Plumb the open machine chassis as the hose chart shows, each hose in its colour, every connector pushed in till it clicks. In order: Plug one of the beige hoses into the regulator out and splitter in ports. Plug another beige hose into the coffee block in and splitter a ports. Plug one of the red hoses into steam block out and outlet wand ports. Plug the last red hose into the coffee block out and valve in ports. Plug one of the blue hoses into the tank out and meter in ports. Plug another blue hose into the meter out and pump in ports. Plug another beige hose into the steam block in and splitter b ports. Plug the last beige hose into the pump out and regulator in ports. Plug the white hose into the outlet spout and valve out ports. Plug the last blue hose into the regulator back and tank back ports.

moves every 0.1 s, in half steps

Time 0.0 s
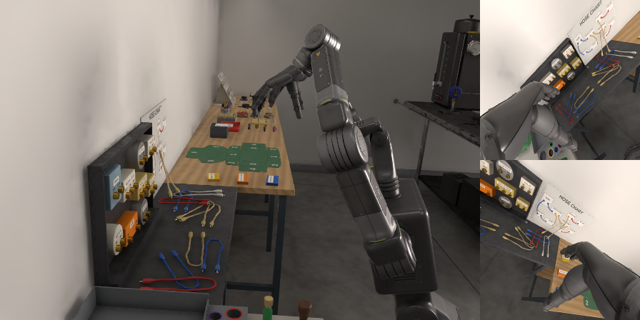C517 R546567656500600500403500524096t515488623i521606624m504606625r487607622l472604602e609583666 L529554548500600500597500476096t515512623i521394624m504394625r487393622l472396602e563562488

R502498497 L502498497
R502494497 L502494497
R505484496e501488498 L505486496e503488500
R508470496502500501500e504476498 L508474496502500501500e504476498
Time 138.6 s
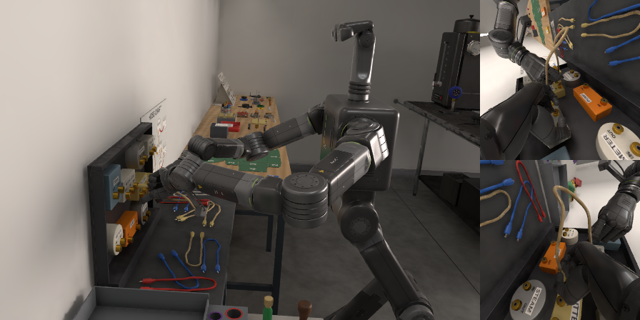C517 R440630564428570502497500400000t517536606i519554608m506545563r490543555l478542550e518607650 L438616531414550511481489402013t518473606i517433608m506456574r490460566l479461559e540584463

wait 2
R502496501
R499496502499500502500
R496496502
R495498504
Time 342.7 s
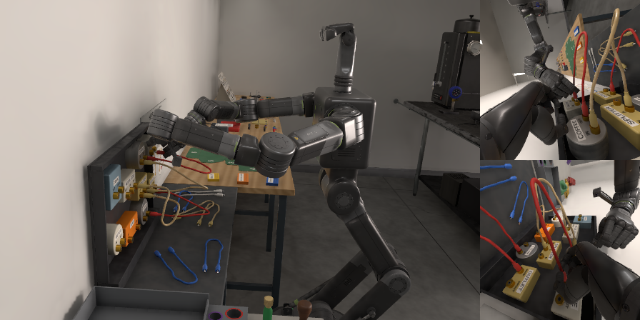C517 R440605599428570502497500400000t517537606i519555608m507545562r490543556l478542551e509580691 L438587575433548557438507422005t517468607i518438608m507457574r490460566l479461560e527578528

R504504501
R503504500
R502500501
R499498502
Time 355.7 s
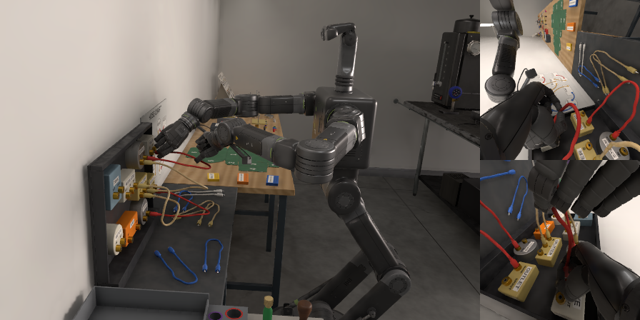C517 R435606599428569501498500400000t517542605i519550608m507546562r490543556l478542551e508575689 L467606594424564512485500401000t518463606i519448608m507455563r490457556l478458551e551576510

hold
hold
hold
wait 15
Rt502511493i502490492m500500502r500500501l500500501
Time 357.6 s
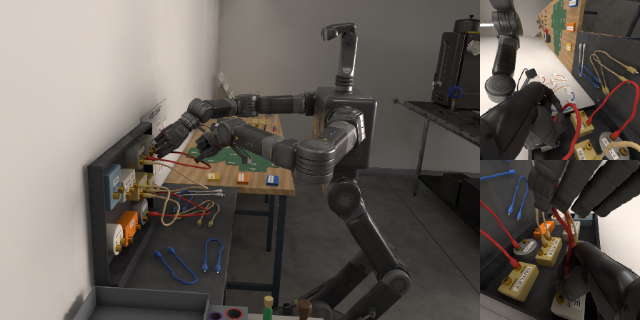C517 R435606599428569501498500400000t517542605i519550608m507546562r490543556l478542551e508575689 L467606594424564512485500401000t518463606i519448608m507455563r490457556l478458551e551576510

Rt501500499i500501497m500500504r501498503l501498503
Rt501490502i499511500m500499507r501497506l501497505
Rt500487502i498513500m500498508r500499505l500499504
R495502506i498512500m500498508r500500503l500500503
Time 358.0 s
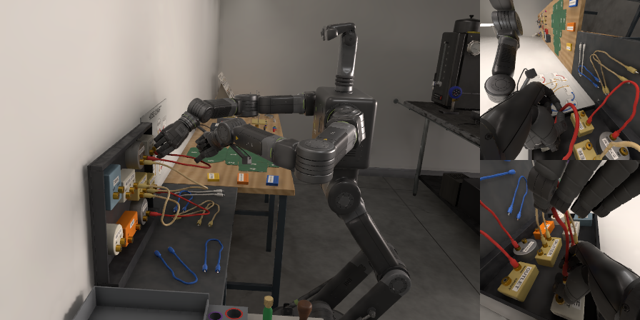C517 R434606599428569501498500400006t517532607i518563609m507545568r490541562l478539556e508575689 L467606594424564512485500401000t518463606i519448608m507455563r490457556l478458551e551576510

Rt500495500i499507499m499499507r500500502
Ri499503498m499500506r500500502l501500502
Ri500500498m499500507r500500502
R507492500i500498498m500500506r500500502l500500502
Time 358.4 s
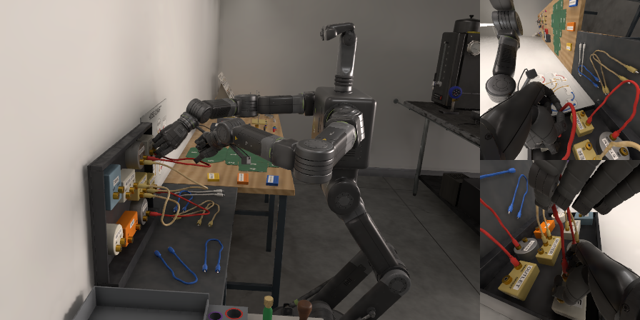C517 R434607599428569501498500400012t517529606i517570608m506543575r490541564l479539558e508575689 L467606594424564512485500401000t518463606i519448608m507455563r490457556l478458551e551576510

R511484498i500496498m500500505r500500502
R514480498i501495498
R517482500501502498500
R519490501i500498501m500500497
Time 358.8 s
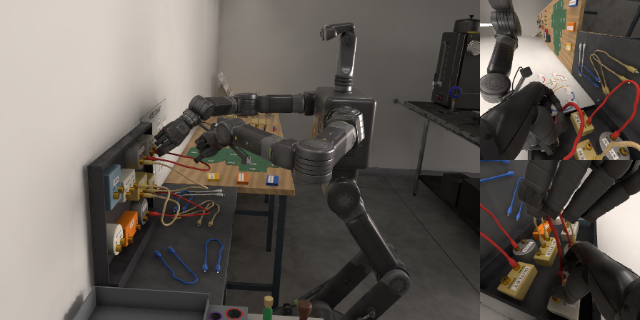C517 R436604599428570502497500400010t518529607i518565607m506543578r490541566l478539559e508573690 L467606594424564512485500401000t518463606i519448608m507455563r490457556l478458551e551576510

R520496500
R516500502m500500497
hold
hold
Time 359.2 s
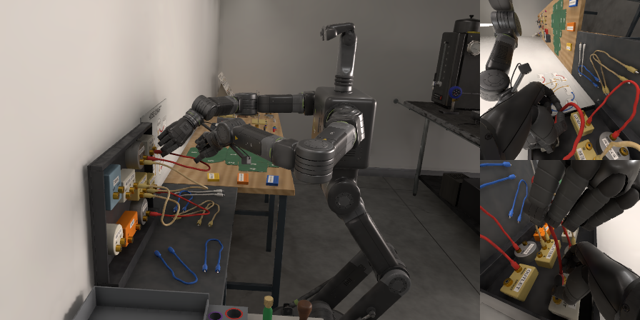C517 R438604599428570502497500400009t517530606i518565608m506543575r490541566l478539559e508573691 L467606594424564512485500401000t518463606i519448608m507455563r490457556l478458551e551576509

hold
R499496502500506497500
R496494502499512494500
R495494504498514493500
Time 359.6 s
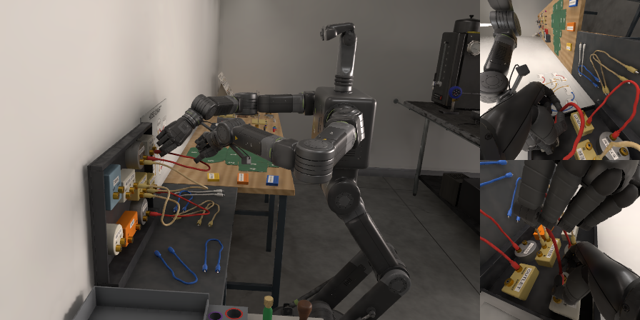C517 R438604599430572506492500400009t517530606i518565608m506543575r490541566l478539559e508573689 L467606594424564512485500401000t518463606i519448608m507455563r490457556l478458551e551576509

R495494506499512494500e499484484
R498496506500508497500e498482489
hold
R503498502
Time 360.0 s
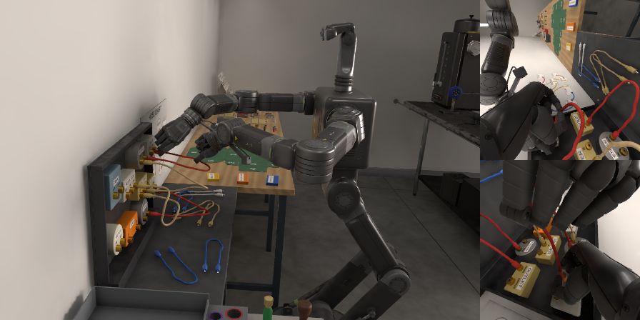C517 R437604600432573509487500401009t517530606i518565608m506543575r490541566l478539559e508571688 L467606594424564512485500401000t518463606i519448608m507455563r490457556l478458551e551576509

hold
hold
hold
R502496504
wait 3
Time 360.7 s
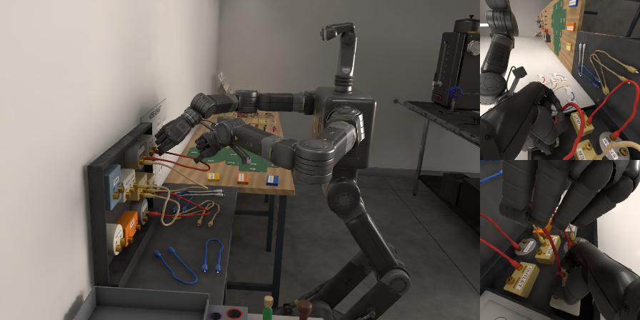C517 R437603600432573509487500401009t517530606i518565608m506543575r490541566l478539559e508570688 L467606594424564512485500401000t518463606i519448608m507455563r490457556l478458551e551576509

Rt500504500i501495500
hold
R503498502t500504500i500495500
Ri500495500
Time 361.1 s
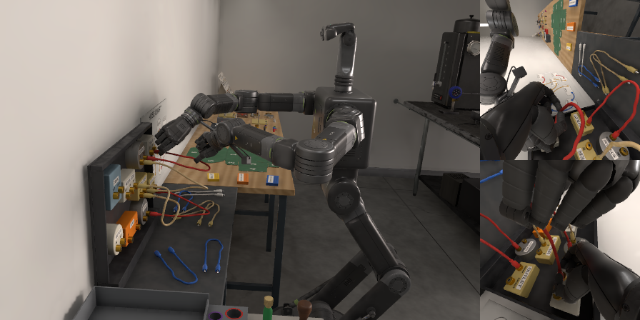C517 R437603600432573509487500401003t518534607i518560608m506543575r490541566l478539559e508570688 L467606594424564512485500401000t518463606i519448608m507455563r490457556l478458551e551576509

Rt500502500i500495500
Rt500499500i501494500
Rt500501498i501498498
Rt500506496i501494496m500500498r500500498l501500498
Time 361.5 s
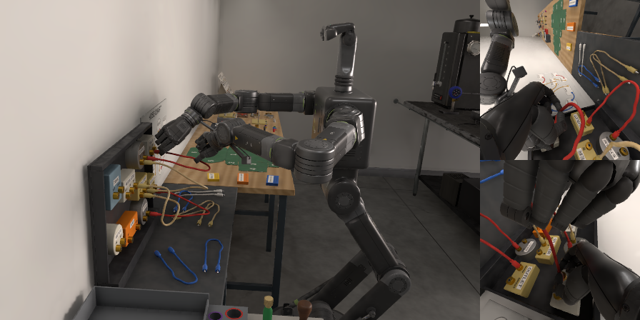C517 R437603600432573509487500401001t518534606i519555608m506543574r490541566l478539559e508570688 L467606594424564512485500401000t518463606i519448608m507455563r490457556l478458551e551576509

Rt501512493i502491493m500500497r500500497
Rt501514493i502487492m500500497l501500497
Rt501512495i502488493m500500497r500500497
Rt501513494i501487492m500500497r500500497l500500498
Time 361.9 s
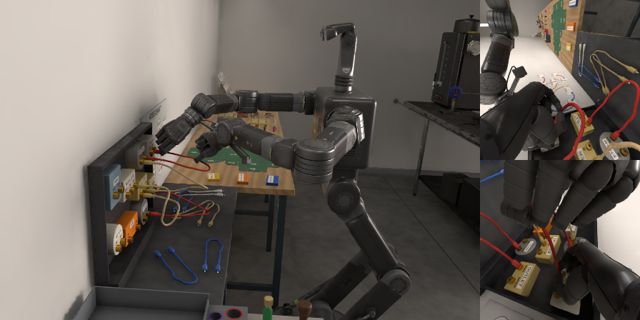C517 R437603600432573509487500401000t518535605i520554608m506543570r490541562l479539556e508570689 L467606594424564512485500401000t518463606i519448608m507455563r490457556l478458551e551576510

Rt501515493i502486491m500500497l500500498
Rt501516492m500500497r500500497l500501498
Rm500500497l500501498
Ri503485490m500500497r500501497l500501498 Lt502484490i503515489
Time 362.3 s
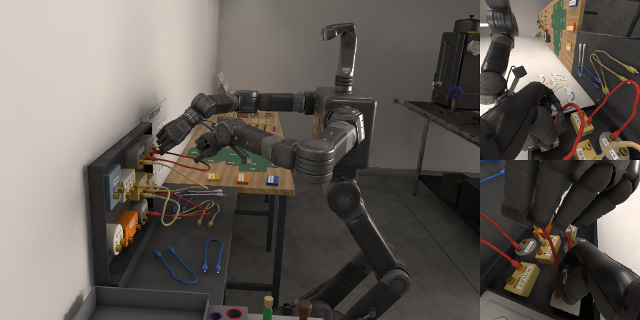C517 R437603600432573509487500401000t518535606i519554608m506543566r491541559l479540553e508570688 L467606594424564512485500401000t518463606i519448608m507455563r490457556l478458551e551576510

Lt501489494i502509493m500500502r500501502l500501501
Rm500501498r499501498l500501498 Lt500500498i500497498m500501507r500502507l501502505
Lt500508501i499488499r500502506l500501506
Lt499510501i498487500l501501507
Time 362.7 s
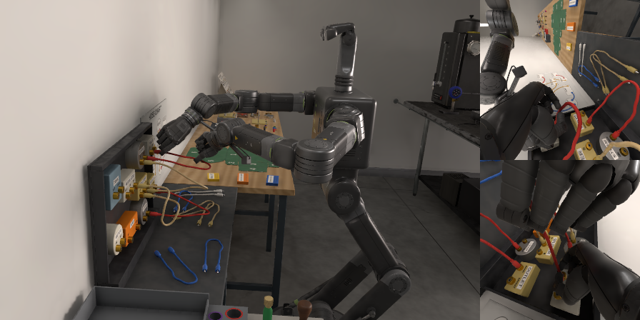C517 R437603600432573509487500401000t518535606i519554608m506544564r490542557l478542551e508570688 L467606594424564512485500401004t518467606i518440607m507456569r490460562l478460556e551576510

Rt501517491m500501498r500501499 Lt500508501i499489501m499500502r500500502
Lt500503500i499496501m499500505r500500502
Li500500501r500500502
R502496501 L502496501i500501500r500500502
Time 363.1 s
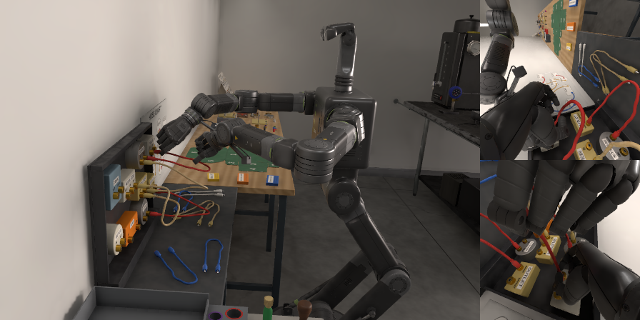C517 R437603600432573509487500401000t518535606i519554608m506545562r490542556l478542551e508570688 L467606594424564512485500401012t517472607i517433608m506457574r490460564l479460559e551576510

R512496501 L504486501r500500502
R523498502 L507474500
R532498501 L510464503
R529496501 L510462503t500499500
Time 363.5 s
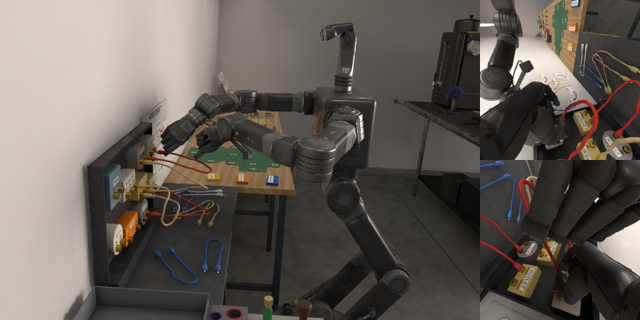C517 R441603600432573509487500401000t518536607i519554609m506545562r490542556l478542551e508571690 L468601594424564512485500401012t518472607i517434608m506457574r490460566l479460559e551575509

R519496501t501513493i502488492r500501499 L508474503
Rt501508496i501492495
hold
hold
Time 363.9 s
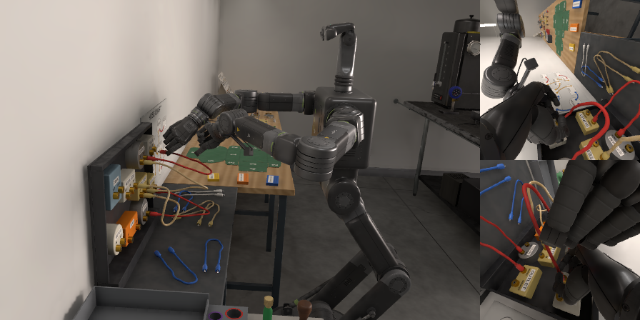C517 R443603600432573509487500401000t518535607i519554609m506545562r490543555l478542551e508571691 L468599594424564512485500401011t518472607i517434608m506457574r490460566l479460559e551574509

hold
R503498502500498500500 L500486483e512488494
R503500502 L493476462500506503500
R502500501499496502500 L476470452502516507500
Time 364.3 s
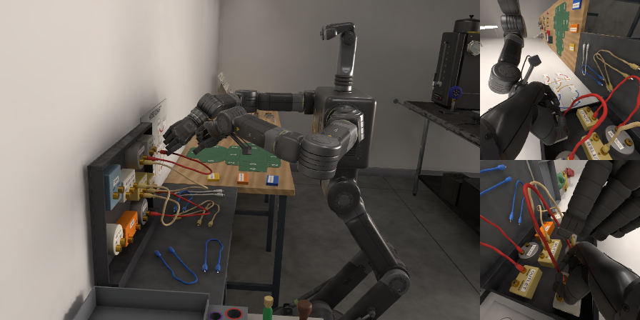C517 R443604600432573508488500401000t518535607i519554609m506545562r490543555l478542551e508571691 L467596589424563514482500402011t518472607i517434608m506457574r490460566l479460560e553572508

R503500500500496503500 L460472453506526509500
R500500500500494503500 L450474460507532510500
R502500501500494503500 L448478469509536512500
R500500503500494503500 L448480476509536512500
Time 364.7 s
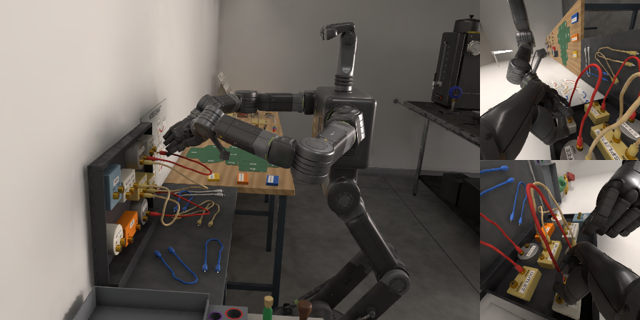C517 R442604599430571506492500400000t518535607i519554609m506545562r490543555l478542551e508571692 L456592581425557535460504408011t518472607i517434608m506457574r490460566l479460560e550576510

R503500502500494503500 L447480478509534512500
R503500502499494502500 L441480476510534510500
R503500502499494502500 L433482476511532508500
R502500501500496503500 L437484481508522506500e424490563
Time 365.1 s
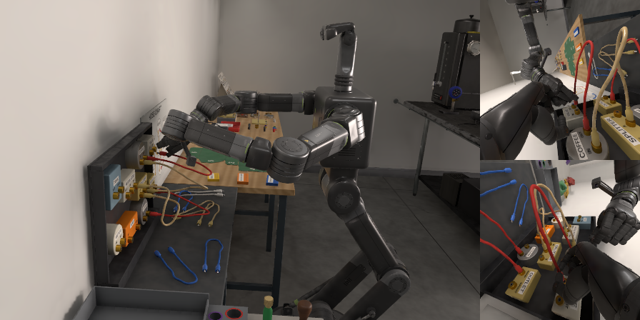C517 R442604599429570503496500400000t518535607i519554609m506545562r490543555l478542551e508572693 L444588577433549556439508421011t518472607i517434608m506457574r490460566l479460560e535579520

R502500501500496503500 L446488485502510504500
L472490491
R504496501 L492494497
hold
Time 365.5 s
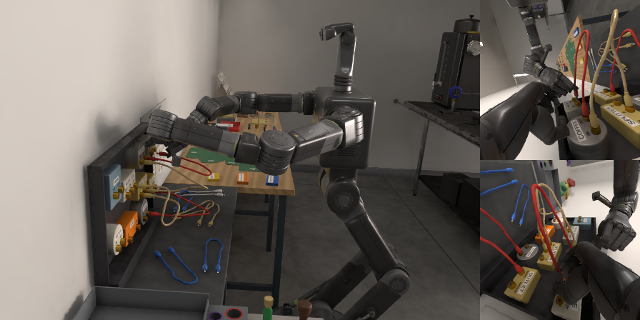C517 R442605599428570502498500400000t518535607i519554609m506545562r490543555l478542551e508572693 L438587575434548558437507422011t518472607i517434608m506457574r490460566l479460560e527576527

hold
L502498504500500500500
hold
R499496502 L502498504
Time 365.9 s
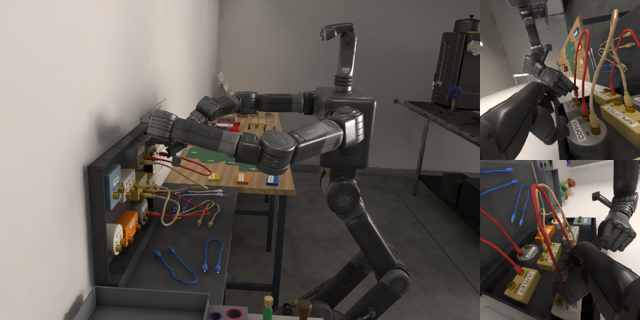C517 R442605599428570502498500400000t518535607i519554609m506545562r490543555l478542551e508572693 L438587575434548558437507422011t518472607i517434608m506457574r490460566l479460560e527577527

R497492498
R495490496
R493492500
R490496503
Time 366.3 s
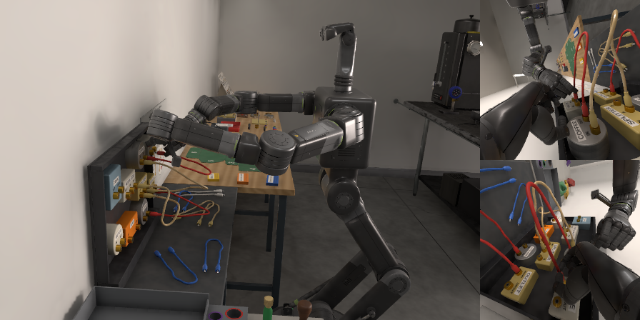C517 R440604598428570502498500400000t518535607i519554608m506545562r490543555l478542551e508572692 L438587575434548558437507422011t518472607i517434608m506457574r490460566l479460560e527577527

R493498502
R496498502
R495498504
R494498505t501510496i502491495
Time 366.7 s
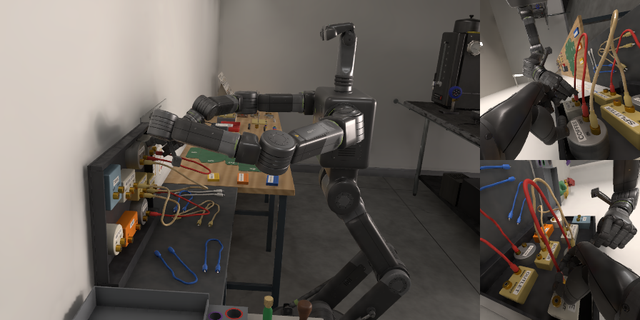C517 R439604598429570502498500400000t518535607i519554608m506545562r490543555l478542551e508572691 L438587575434548558437507422011t518472607i517434608m506457574r490460566l479460560e527577527

R492498507t500511495i502490494
R494500508t500513494i502488493
R493500510t500514493i501487492
R493500510t501515491i502486490
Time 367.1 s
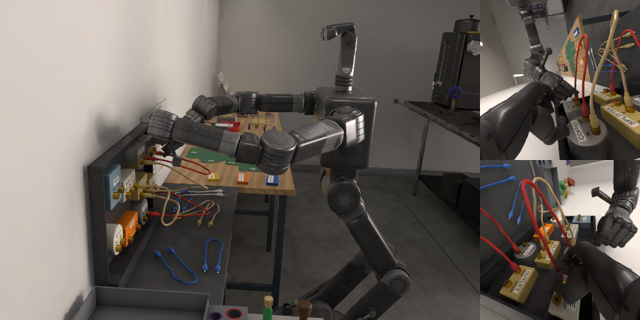C517 R439604598428570501498500400000t519536607i519554609m506545562r490543555l478542551e508572691 L438587575434548558437507422011t518472607i517434608m506457574r490460566l479460560e527577527

Rt501517490i503484489
hold
hold
R495496506500502503500
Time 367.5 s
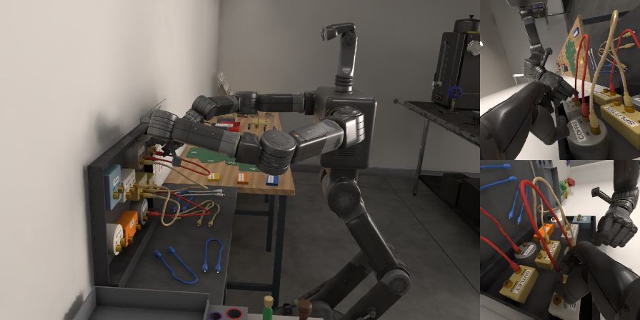C517 R439604598428570501498500400000t519536607i519554608m506545562r490543555l478542551e508572691 L438587575434548558437507422011t518472607i517434608m506457574r490460566l479460560e527577527

hold
R494496508
hold
hold
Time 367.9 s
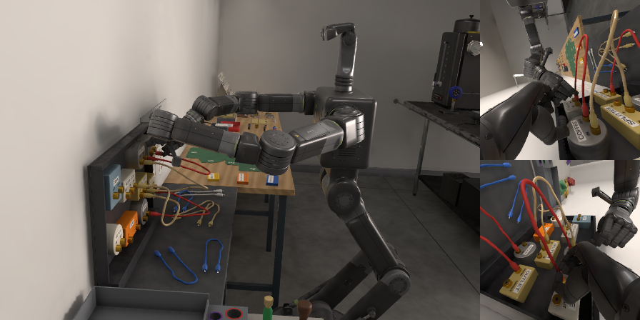C517 R439604598428569502498500400000t519536607i519554608m506545562r490543555l478542551e508572691 L438587575434548558437507422011t518472607i517434608m506457574r490460566l479460560e527577527

R493494510
R493492510500502500500
hold
Rt501514492i502488492
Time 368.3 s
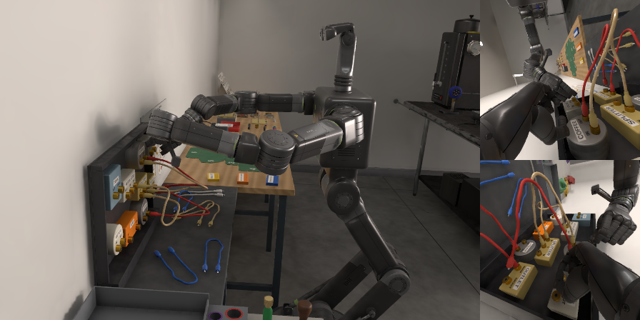C517 R437603600428569502497500400000t518540605i520550606m506545562r490543555l478542551e508572691 L438587575434548558437507422011t518472607i517434608m506457574r490460566l479460560e527577527

R506496502
hold
Rt501514491i502487491
hold
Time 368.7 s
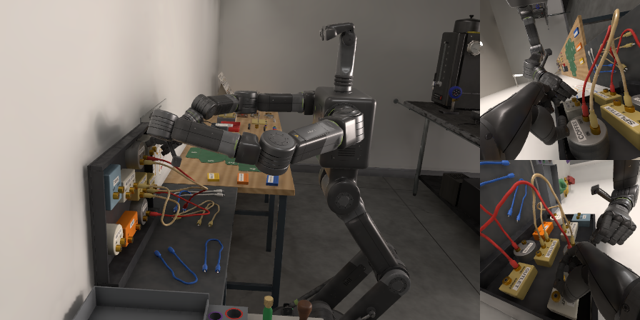C517 R438603599428569502497500400000t518540606i520550607m506545562r490543555l478542551e508572691 L438587575434548558437507422011t518472607i517434608m506457574r490460566l479460560e527577527

hold
Rt501511494i502490494m500501499r499501499l500501499
Rt500506497i501495497m500501498r500501498l500501498
Rt499501499i500499500m500501498r500501498
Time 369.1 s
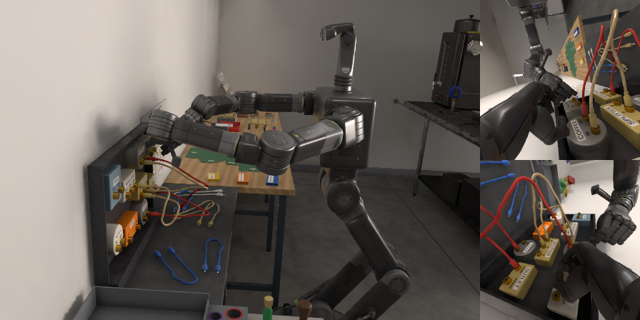C517 R438603600428569502497500400000t518540606i521550607m506546561r490544554l478543549e508572691 L438587575434548558437507422011t518472607i517434608m506457574r490460566l479460560e527577527

Rt500500499i500500499m500499501r500500501l500499501
Rt500500499i499500500m500499504r500499503l501499503
Rm500498505r500498505l501498504
Rm500499504 L505496504t500499500i500502500
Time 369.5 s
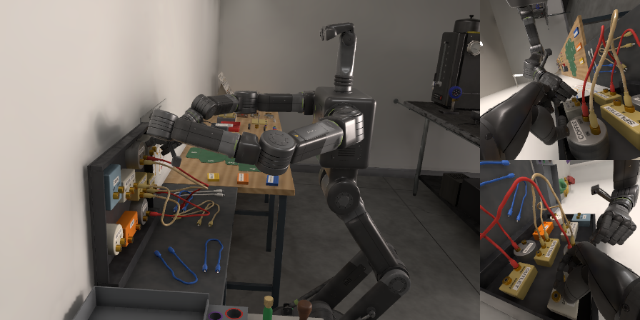C517 R438603599428569502497500400000t518539606i520551607m506544565r490542558l478541553e508572691 L438587575434548558437507422011t518472607i517434608m506457574r490460566l479460560e527577527

R507502508t500499500i500502500m500499504r500498503l501499502 L513494520t500498499i500503499m500500499
R509506514t500494501i499509501m500500506r500499505l501498503 L524490538497502498500t500499500i500501500m501500500
R513512522t500490501i499513501m500500507l500499505 L534494555488508496500
R514514528t500491501i498511500m500500506 L536500562479516492500m500500501
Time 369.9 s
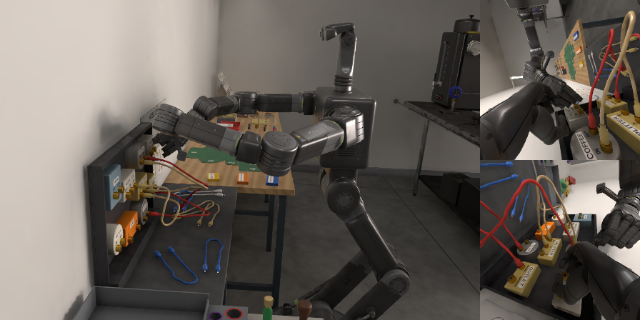C517 R439605602428569502497500400006t518531606i519562608m506544572r490541563l479539557e508573694 L443586583437552557435504424009t518470607i518435608m507457574r490460566l479460560e529577526

R516518532499498502500t500495500r500500502l500500503 L534512562473520490500
R517522535500496503500r500500502 L530522554471520489500
R520526537500496503500 L527528545470520490500e474478528
R521526538499494504500r500500502 L523530537470520490500e475474531
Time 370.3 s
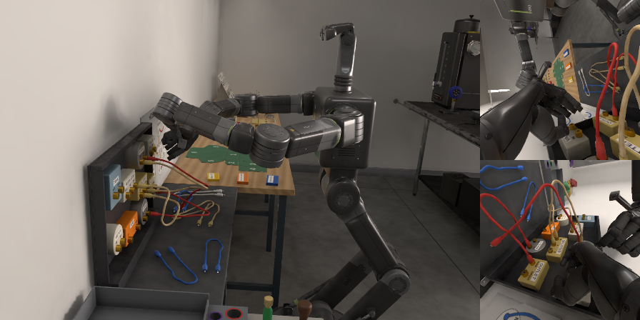C517 R442610609427568501499500400011t518529606i518565608m506543574r490541565l479539559e509576703 L449592593449568553424495435009t518470607i518435608m506457575r490460566l479460560e524573531

R523524539501494506500 L521532533469518492500e472480534
R523526542501492506500 L517534530468518493500
R522526541498492506500 L517536527468518493500
R522526541498492506500t500501500 L515538524466516495500
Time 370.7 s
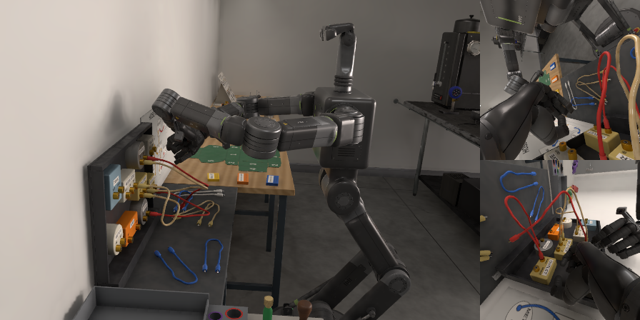C517 R447616617424565496505500400011t518529606i518565608m506543574r490541566l479539559e511581713 L452601598460581542416485447009t518470607i518435608m506457575r490460566l479460560e519570538

R523526539501492506500 L515540524467516498500
R523526539501492506500 L515540521467516498500
R522528541500492507500 L513542520466514499500
R522528541498492506500 L511542518466514502500
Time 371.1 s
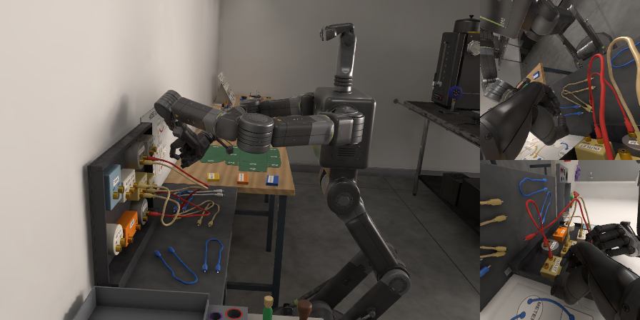C517 R451622625421561492510500401010t518529606i518565608m506543574r490541566l479539559e515585723 L455610601464590525411475461009t518470607i518435608m506457575r490460566l479460560e514568545

R522526541498492506500 L511544518465514504500e484492535
R522526541498492506500 L511546518465514504500e485492536
R522526541501494506500 L511548518466512505500
R521528538501494506500 L512552517465512507500
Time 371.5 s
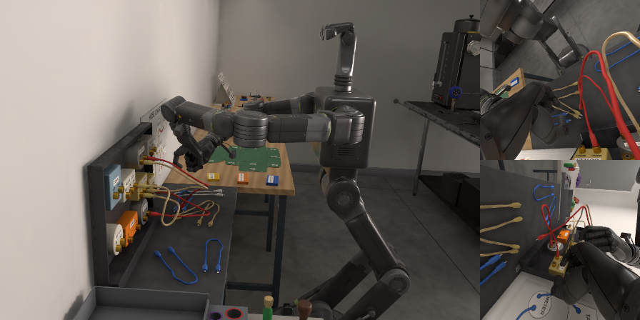C517 R455627633419558487516500401010t518529606i518565608m506543574r490541566l479539559e520589732 L456620604462593506409465477009t518470607i518435608m506457575r490460566l479460560e511567552

R520526537499494504500 L514558518466510509500
R518524536 L514562518467510511500
R519520531499498502500 L514572518467510511500
R515518526 L515578516469508512500e490522537
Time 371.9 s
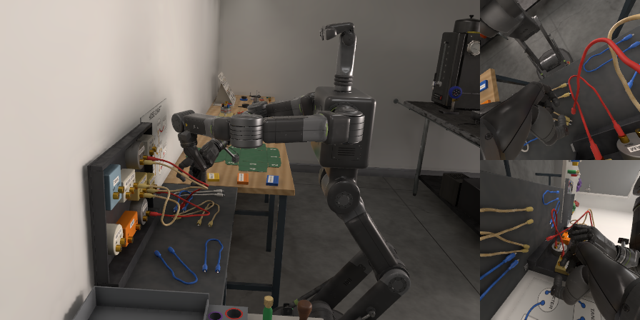C517 R458633640419556485518500402010t518529606i518565608m506543574r490541566l479539559e525591739 L458635607456589487411455494009t518470607i518435608m506457575r490460566l479460560e509571559

R512514521 L511572508480504510500e494520525
R511510516 L507556500491502506500
R508504509 L504532495
hold
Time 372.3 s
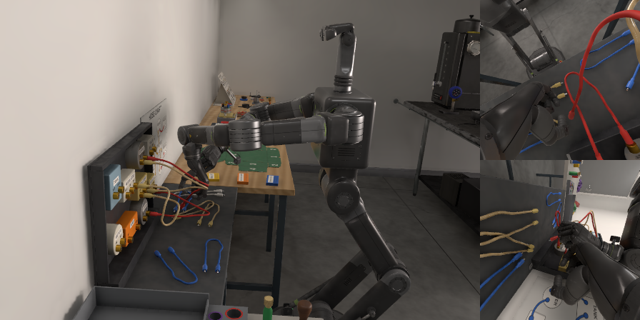C517 R460635643419556485518499402010t518529606i518565608m506543574r490541566l479539559e528593742 L459645607452586481413451498009t518470607i518435608m506457575r490460566l479460560e508575563

R501498498
hold
hold
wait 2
R502498497 L502498497
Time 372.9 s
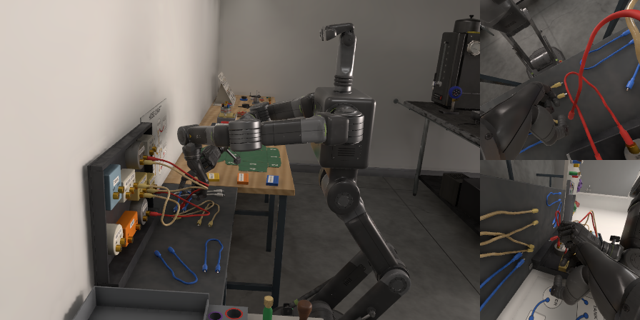C517 R459635643419556485518499402010t518529606i518565608m506543574r490541566l479539559e527593742 L459645607452586482413451498009t518470607i518435608m506457575r490460566l479460560e508575563

hold
L501498498
R501498498
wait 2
L494510498497496498500
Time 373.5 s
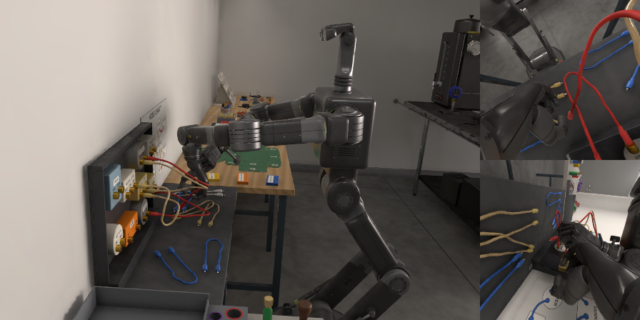C517 R459635643419556485518499402010t518529606i518565608m506543574r490541566l479539559e527593742 L459645607452586482413451498009t518470607i518435608m506457575r490460566l479460560e508575563

L485522496494492495500
L486526492492490494500
L490518487494488495500
L495512484494490495500
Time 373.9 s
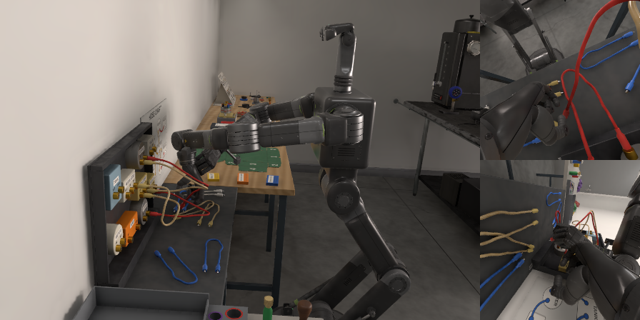C517 R459635643419556485518499402010t518529606i518565608m506543574r490541566l479539559e527593742 L456649605457587474411455494009t518470607i518435608m506457575r490460566l479460560e507578568

L499508482495492496500
R503498500 L502506484
L500502487
L500500493500500500500
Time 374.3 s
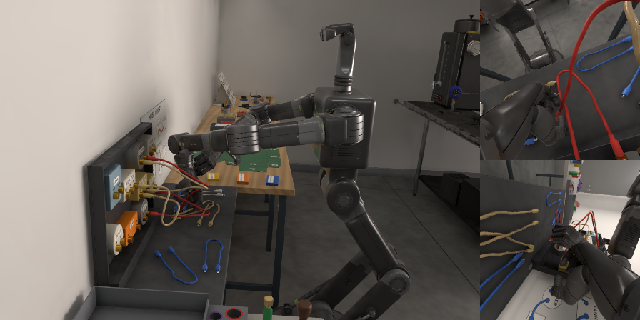C517 R459635643419556485518499402010t518529606i518565608m506543574r490541566l479539559e527593742 L456651602460587471411456492009t518470607i518435608m506457575r490460566l479460560e507579569

hold
hold
hold
Lt500495500i501505500
hold
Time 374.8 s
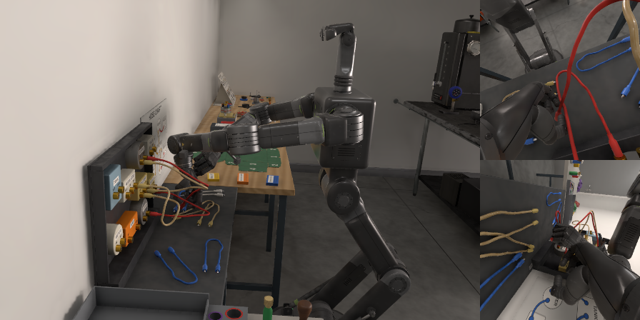C517 R459635643419556485518499402010t518529606i518565608m506543574r490541566l479539559e527593742 L456651602460587471410456492006t518468607i518438608m506457575r490460566l479460560e507579569

Li501505500
Li500505500
Li500505500
Lt500499500i500505500
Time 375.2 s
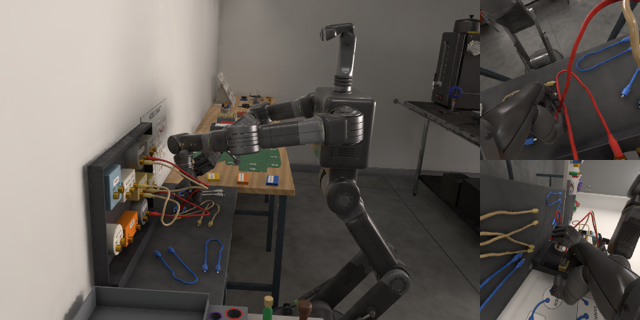C517 R459635643419556485518499402010t518529606i518565608m506543574r490541566l479539559e527593742 L456651602460587471410456492000t518465607i518443608m506457575r490460566l479460560e507579569

Lt500497500i501505500
Lt500499498i500503498m500500499
Lt501492496i502508495m500500497r500500498l500500498
Lt502487492i503513491r500500497
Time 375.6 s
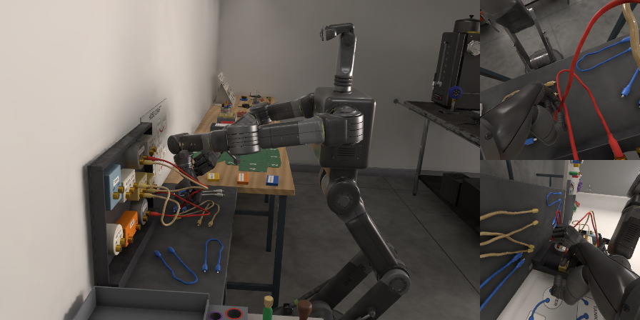C517 R459635643419556485518499402010t518529606i518565608m506543574r490541566l479539559e527593742 L456651602460587471411456492000t518464606i519446608m506457573r490460565l479460558e507579569

Lt502486493i503513492m500500497r500500497l501500497
Lm500500497r500500497
Lt501487493i503513492m500500497r500500497l501499498
Lm500500497r500500497l500500498
